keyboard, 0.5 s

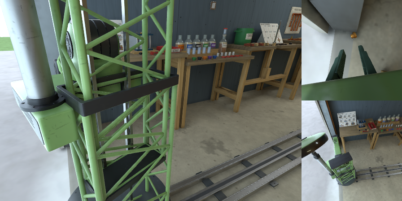R -632 926 1216, -31 85 43, 67 -12 73, 37. Base. Camera 1018, 0 40 92, 100 -1 0

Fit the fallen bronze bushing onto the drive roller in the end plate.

> a10 f28 w29 q3 l2 x1
